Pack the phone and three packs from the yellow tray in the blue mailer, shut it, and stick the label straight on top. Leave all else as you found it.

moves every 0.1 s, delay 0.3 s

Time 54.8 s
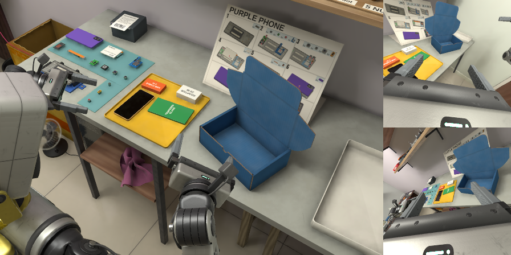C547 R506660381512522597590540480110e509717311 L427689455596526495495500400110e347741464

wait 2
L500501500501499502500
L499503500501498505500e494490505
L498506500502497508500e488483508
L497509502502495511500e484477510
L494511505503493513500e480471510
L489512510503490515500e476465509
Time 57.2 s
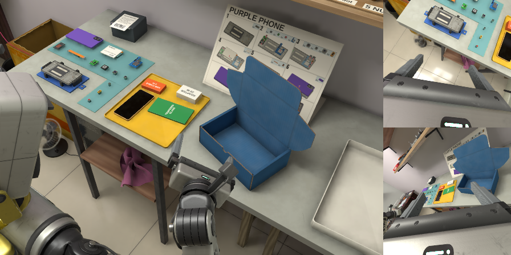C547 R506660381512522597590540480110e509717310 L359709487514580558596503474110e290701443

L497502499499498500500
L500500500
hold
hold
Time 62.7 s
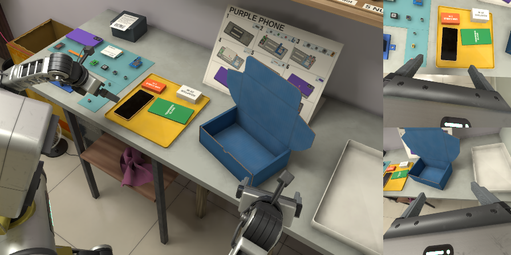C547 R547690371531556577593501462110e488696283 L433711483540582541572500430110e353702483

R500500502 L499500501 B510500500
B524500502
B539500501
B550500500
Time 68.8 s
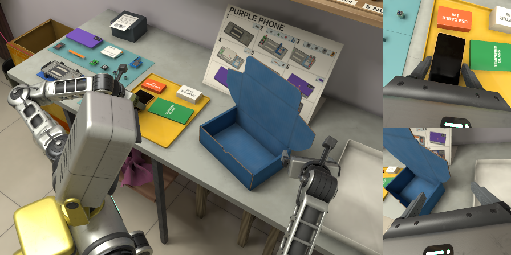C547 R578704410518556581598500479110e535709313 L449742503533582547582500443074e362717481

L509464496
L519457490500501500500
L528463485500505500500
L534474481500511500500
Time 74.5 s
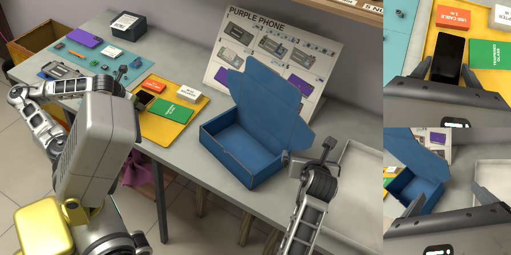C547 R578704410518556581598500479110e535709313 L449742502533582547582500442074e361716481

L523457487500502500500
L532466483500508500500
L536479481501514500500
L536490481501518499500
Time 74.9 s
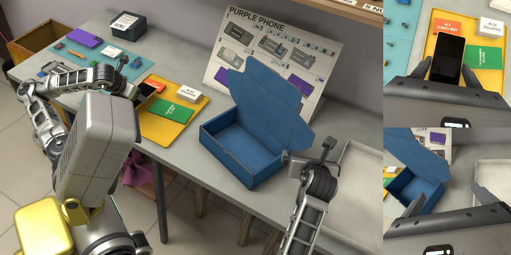C547 R578704410518556581598500479110e535709313 L456724498534582546580500440074e374714489

L534494481500519499500e521495507
L533497482500519500500e520495506
L533497482500519500500e521494505
L532498481500519500500
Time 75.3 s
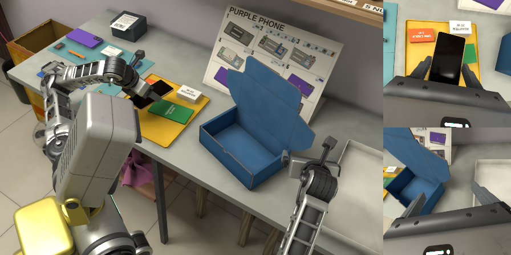C547 R578704410518556581598500479110e535709313 L469720491544582537565500424074e388711495

L532497481500519499500
L532498481500519499500
L532497481500519500500
L531497481500519500500
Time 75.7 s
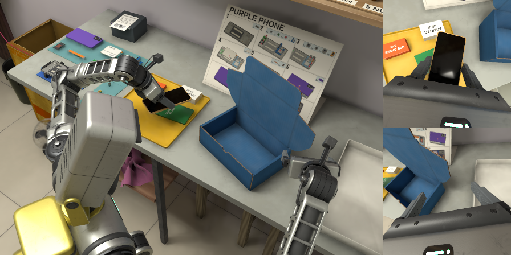C547 R578704410518556581598500479110e535709313 L483719482552582523540500409074e398709496

L531497481500519499500
L531497481500518499500
L531497481500518500500
L531497481500519500500
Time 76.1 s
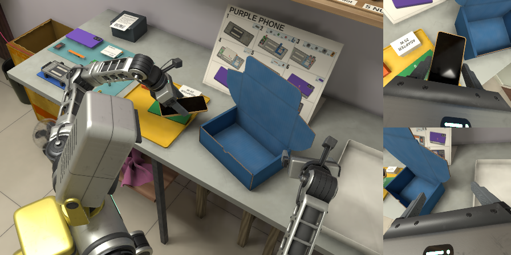C547 R578704410518556581598500479110e535709313 L499718473557582505509500400074e409709497

L530497481500519500500
L530497481500519499500
L530497481500519499500
L530497481500519500500
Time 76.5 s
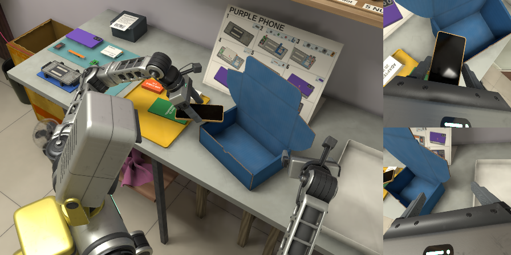C547 R578704410518556581598500479110e535709313 L510717465556582491484500401074e423709496

L530497481500519500500
L529498481500518499500
L529497482500518499500
L529497482500519500500
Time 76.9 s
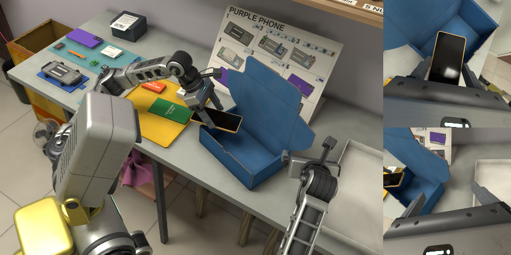C547 R578704410518556581598500479110e535709313 L523716457551582475457500410074e437708491

L529497482500519500500
L528498482500518499500
L526499483500517499500
L518506489501512499500
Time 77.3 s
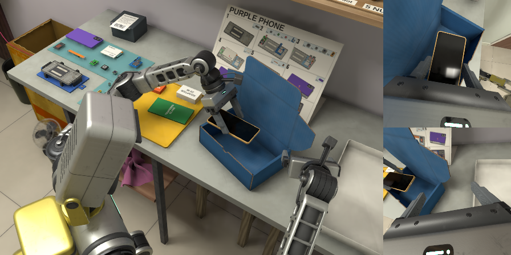C547 R578704410518556581598500479110e535709313 L538716448541582460431499428074e452707483

L509513495501506499500
L503511499
L501503500499500500500
hold
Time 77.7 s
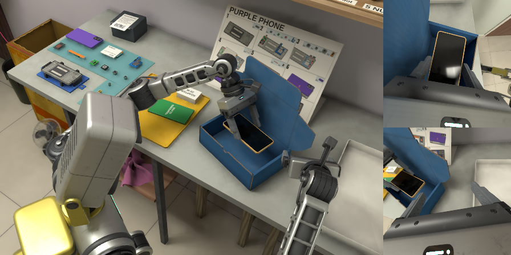C547 R578704410518556581598500479110e535709313 L544718444535582455421500439074e461706475

hold
L499514500
L499529501
L499538502
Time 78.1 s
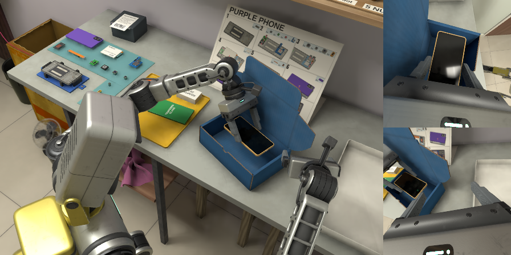C547 R578704410518556581598500479110e535709313 L544719443535582454421500439074e461707475

L499537501500501500500
L499531500
L500522500
L500514500
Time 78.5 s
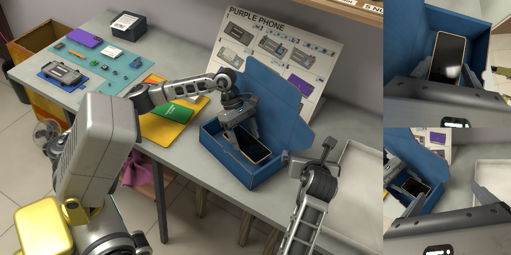C547 R578704410517556581598500479110e535709313 L544734444535582454420500439074e458715478

L500509500
L499505500
hold
hold
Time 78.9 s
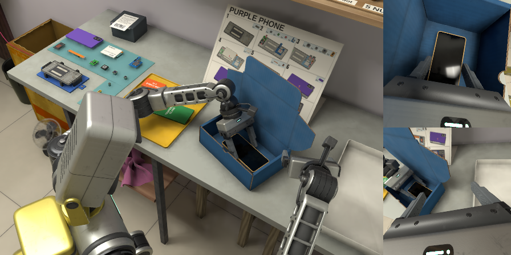C547 R578704410518556581598500479110e535709313 L544741444534582454420500440074e457719479

hold
L500500500500500500517
hold
hold
hold
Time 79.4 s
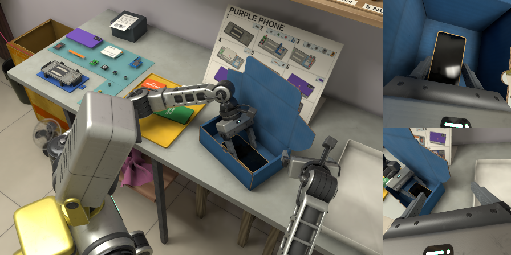C547 R578704410518556581598500479110e535709313 L544742444535582454420500440078e457720479

L500491500
L500474499
L499459499
L498453499
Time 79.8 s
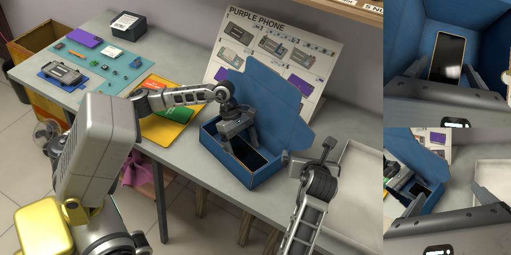C547 R578704410518556581598500479110e535709313 L544741444535582454420500440091e457719479

L493455503500499500500
L484460510500497500500
L473473521500494500500
L464489528500492500500
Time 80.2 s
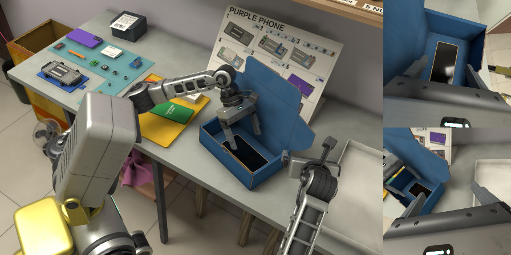C547 R578704410518556581598500479110e535709313 L542722444535582454420500440091e459709477

L459500532500490500500
L458504533500490500500
L457504533500491500500e454506522
L457503533500491501500e452505518
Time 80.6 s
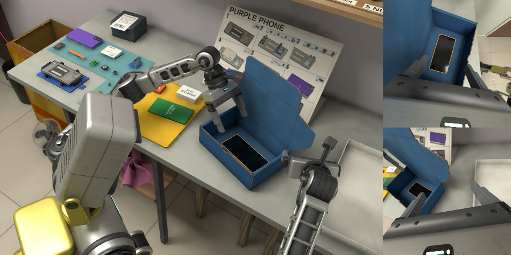C547 R578704410517556581598500479110e535709313 L528715455540582459428500430091e446708487

L458503533500491501500e452507514
L458503533499491500500e454505510
L458505533500491500500
L458504533500491501500
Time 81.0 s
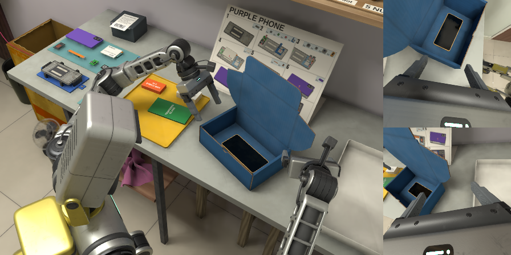C547 R578704410517556581598500479110e535709313 L510716470546582465439501421091e425711495

L460507531500491501500
L463515529500493501500
L469523525500495500500
L476529520500496500500
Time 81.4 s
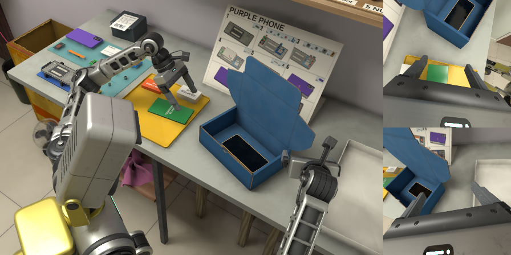C547 R578704410517556581598500479110e535710313 L492719484550582472450500413091e405714497

L483529514
L489524509
L494516505
hold
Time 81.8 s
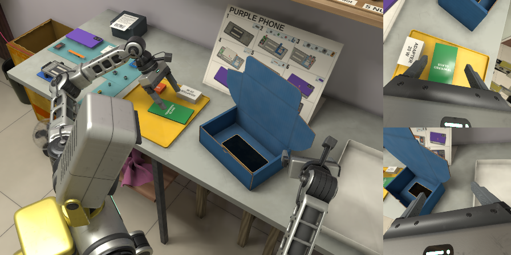C547 R578704410517556581598500479110e535710313 L481730493552582475456500410091e389717495

L500502500
hold
L500500500
L503503499
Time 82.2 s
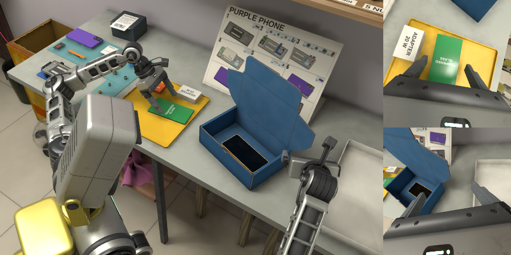C547 R578704410518556581598500479110e535710313 L480734494551582475455500410091e387717494

L508509497
L510514497
L507514498
L502511499
L500509500
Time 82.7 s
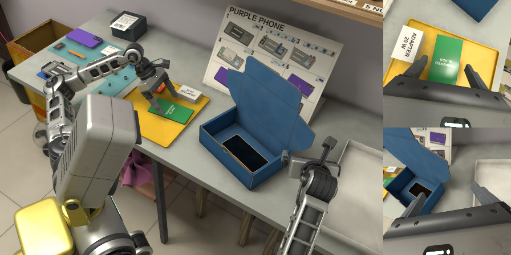C547 R578704410518556581598500479110e535710313 L482737494551582475455500411091e388718495

L500506500
hold
hold
L500500500500500500497
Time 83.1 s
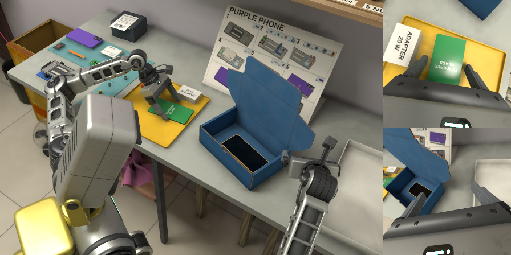C547 R578704410518556581598500479110e535710313 L483741493551582475455500410091e387719495

hold
L500500500500500500497
hold
L500500500500500500497
